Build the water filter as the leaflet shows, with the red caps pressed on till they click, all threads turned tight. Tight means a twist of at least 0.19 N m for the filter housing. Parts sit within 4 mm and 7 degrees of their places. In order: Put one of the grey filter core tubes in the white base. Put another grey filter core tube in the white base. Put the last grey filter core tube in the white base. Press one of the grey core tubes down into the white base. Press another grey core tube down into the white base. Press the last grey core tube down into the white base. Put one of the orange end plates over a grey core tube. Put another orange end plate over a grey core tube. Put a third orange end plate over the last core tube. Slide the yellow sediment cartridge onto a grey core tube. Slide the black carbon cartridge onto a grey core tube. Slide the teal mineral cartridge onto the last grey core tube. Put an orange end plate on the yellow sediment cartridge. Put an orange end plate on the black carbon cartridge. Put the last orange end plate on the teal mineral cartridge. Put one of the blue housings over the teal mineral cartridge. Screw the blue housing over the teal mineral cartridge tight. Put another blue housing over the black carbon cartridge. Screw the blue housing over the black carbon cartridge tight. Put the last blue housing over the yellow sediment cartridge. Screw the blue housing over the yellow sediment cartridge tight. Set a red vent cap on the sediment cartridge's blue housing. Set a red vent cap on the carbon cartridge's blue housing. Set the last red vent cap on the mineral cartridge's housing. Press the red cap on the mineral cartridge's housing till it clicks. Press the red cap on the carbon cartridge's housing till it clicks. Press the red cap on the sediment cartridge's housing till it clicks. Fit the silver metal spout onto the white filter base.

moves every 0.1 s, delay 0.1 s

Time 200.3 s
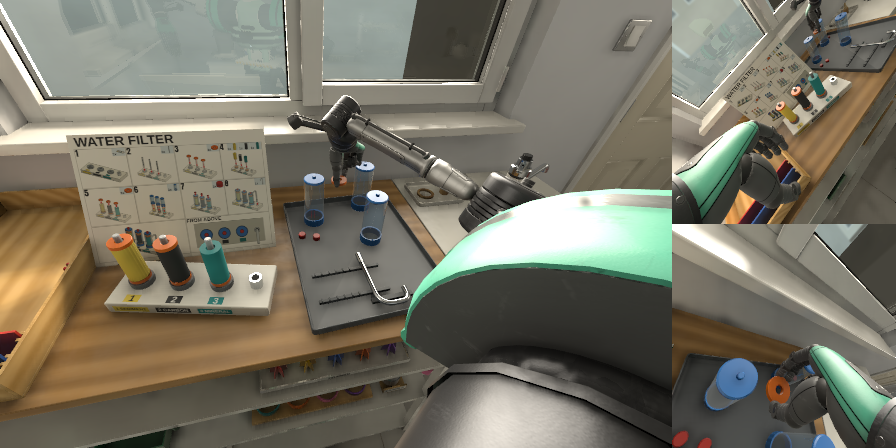C540 R504594413500600502519498598036t515521625i523572625m507572625r490542559l479541553e563561331 L388573280501600499484499401050t515486624i521421625m504421625r488420622l473418609e391515175 E455537

R471459483500480500500
R462471482500479500500t500505499
R455483482500479500500r500500501l501500501
R450495480499480500500i500497500m500497500r500499501
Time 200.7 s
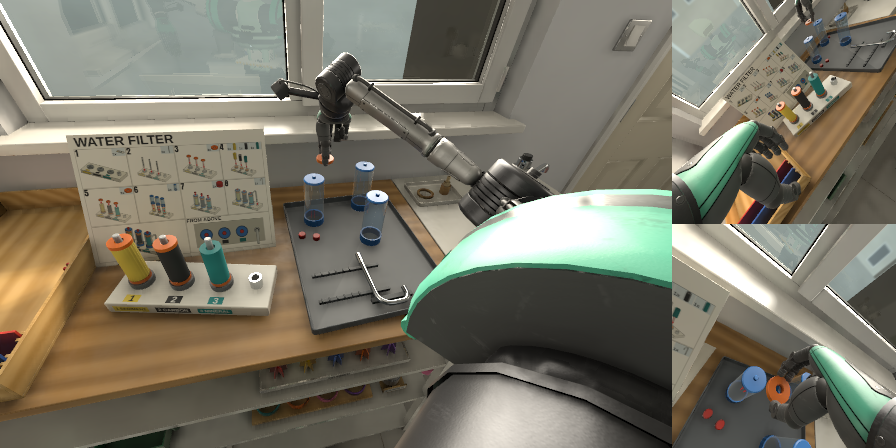C540 R493578406500600502491498600036t515521624i523572625m507572625r490542558l478541552e561558333 L388573280501600499484499401050t515486624i521421625m504421625r488420622l473418609e391515175 E455537

R450502478500480500500
R453507474500480501500e483506502
R457506470500480501500
R461507464500480500500
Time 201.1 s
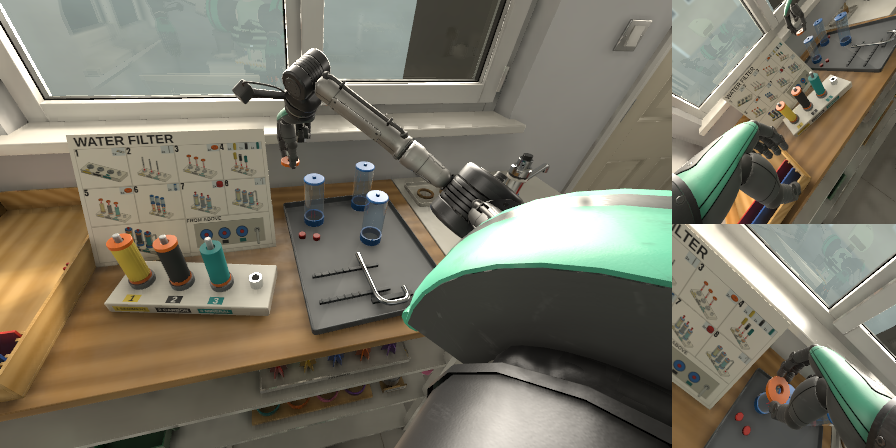C540 R473577397500600501463498593036t515521624i524572626m507572626r490542559l479541553e552561334 L388573280501600499484499401050t515486624i521421625m504421625r488420622l473418609e391515175 E455537

R464507459500480500500t500506499
R470507455499480500500r500500501l500499501
R475507452499480501500t500507499
R479507450500480501500
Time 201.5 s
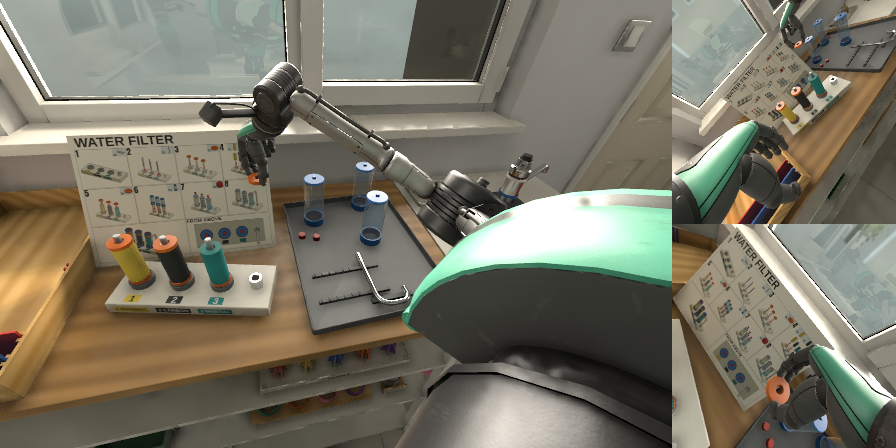C540 R458580381500600501439499579036t515521624i524572626m507572626r490542559l479541553e548564334 L388573280501600499484499401050t515486624i521421625m504421625r488420622l473418609e391515175 E455537

R482507449500480500500t501507499m500497499r500500499
R482508449499480500500t501508499i499496499m500496498l501501499
R481509450499480500500r500501498
R480511459500482500500l500501499e493506499
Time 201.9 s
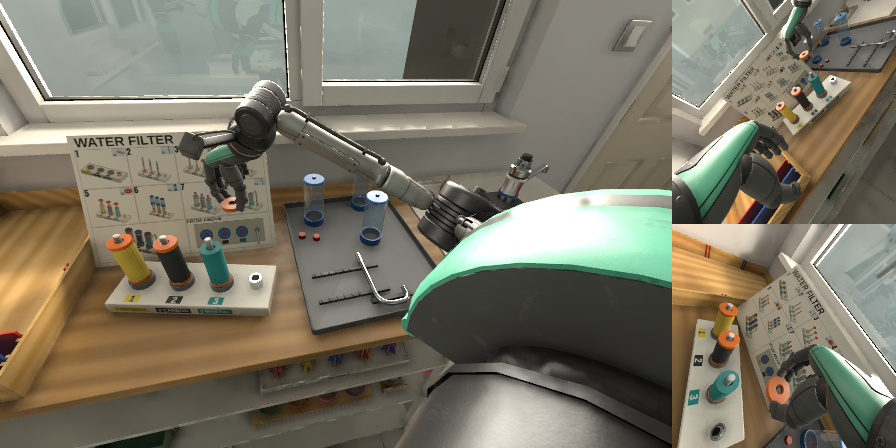C540 R450583360499600501419498558036t515521624i524572626m507572625r490542559l478540554e548568332 L388573280501600499484499401050t515486624i521421625m504421625r488420622l473418609e390515175 E455537

R481512470500485500500t500506499i500498499m500498499
R487513485499491500500t500507499m500498500r500500501
R493512496499495501500t500506499l501499501
R498508502i500497500r500499501
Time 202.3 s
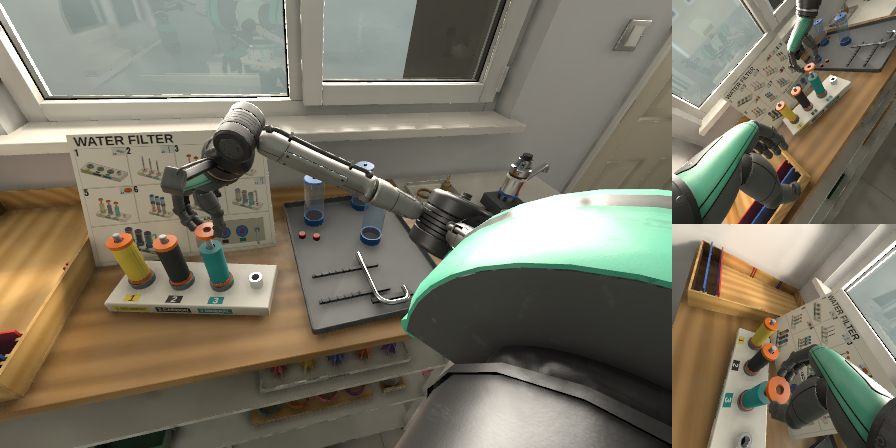C540 R443588347499600501408499540036t515521624i523572625m507572625r490542558l478541553e545570332 L388573280501600499484499401050t515486624i521421625m504421625r488420622l473418609e391515175 E455537

hold
R500500500
hold
hold
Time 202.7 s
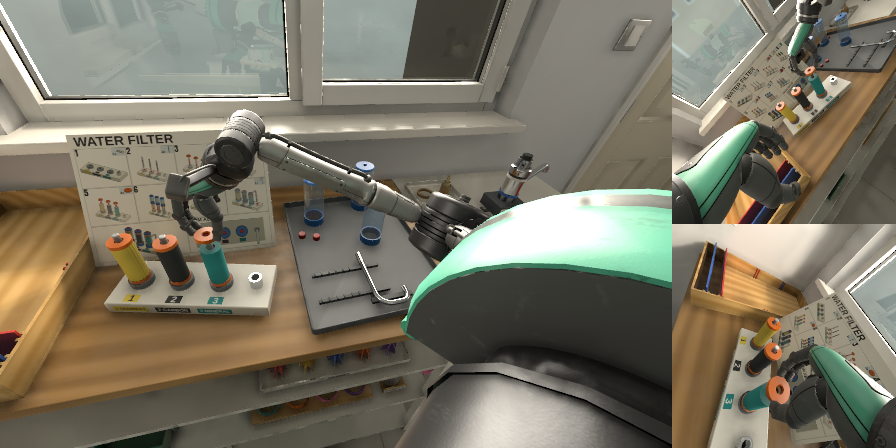C540 R442590348498600501408498539036t515521624i524572625m507572625r490541559l479540554e545571331 L388573280501600499484499401050t515486624i521421625m504421625r488420622l473418609e391515175 E455537

R500503500500500499500
R499507501
R499510501501500499500
R500511500
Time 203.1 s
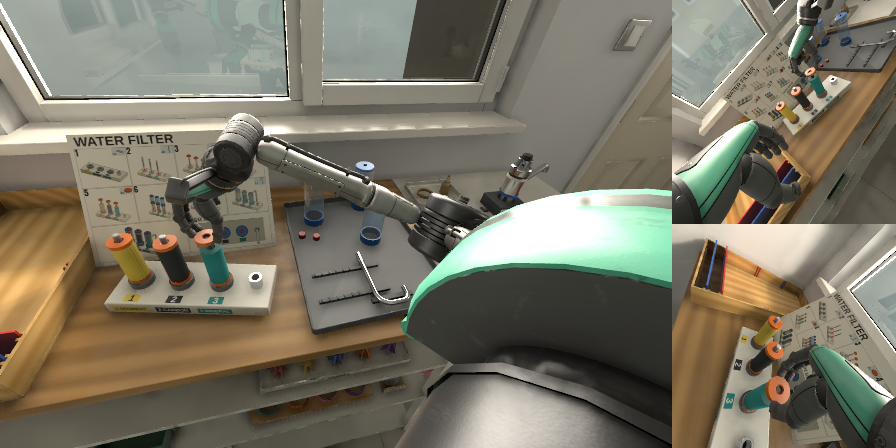C540 R441592348499600501408499538036t515521624i524572625m507572625r490541559l479540554e545571331 L388573280501600499484499401050t515486624i521421625m504421625r488420622l473418609e391515175 E455537

R500511500
R501510500
R501506500
R500502500
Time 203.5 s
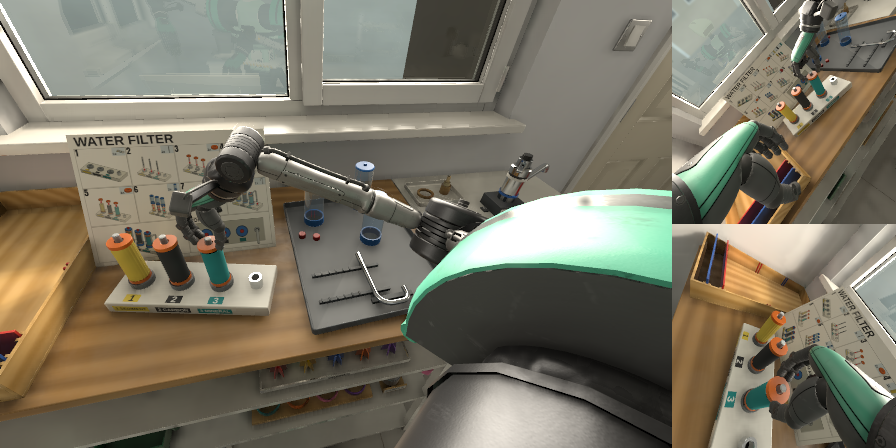C540 R442597348500600502408499538036t515521624i524572625m507572625r490541559l479540554e545572330 L388573280501600499484499401050t515486624i521421625m504421625r488420622l473418609e391515175 E455537

hold
hold
Rt502506499m500496499
hold
Rt501503500i500499500m500498500
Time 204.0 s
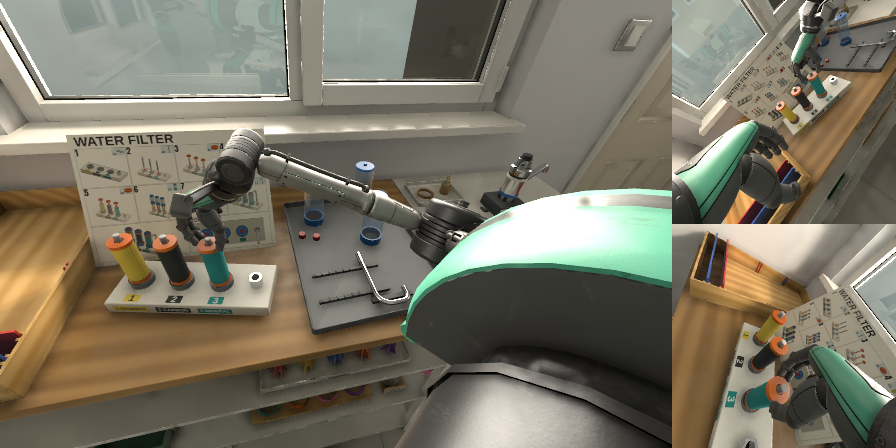C540 R441597348500600502408499539036t515521624i524572625m507572625r490541559l479540554e546573330 L388573280501600499484499401050t515486624i521421625m504421625r488420622l473418609e391515175 E455537

R500499500t499500500i500501500m500501500
R500498500t499499500
Rt499499500i500502500m500502500
Rt500498500i500502500m500503500
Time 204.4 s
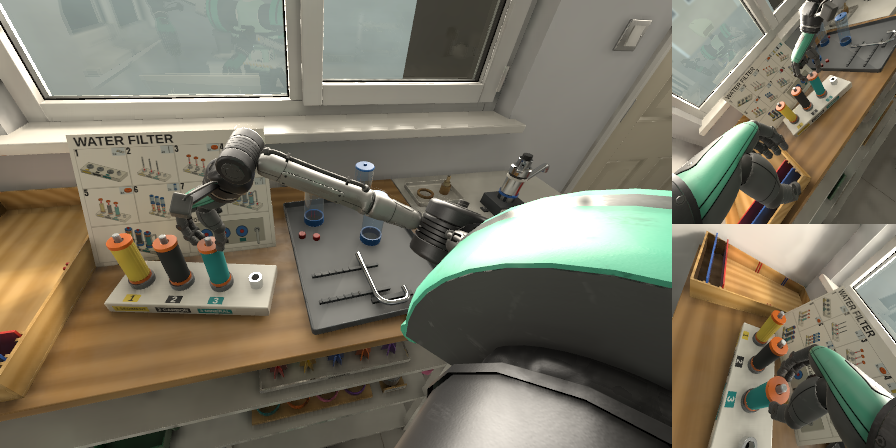C540 R441596348500600502408499539038t515520625i524573626m507573625r490541559l479540554e545572330 L388573280501600499484499401050t515486624i521421625m504421625r488420622l473418609e391515175 E455537

R501499500t500497500i500503500m500503500
R500493500t500495500i500505500m500504500r500500502l500500502
R500484500t500491500i500509500m500509500r500500503l500498503
R504478506500498500500t500489500i500511500m500511500r500500503
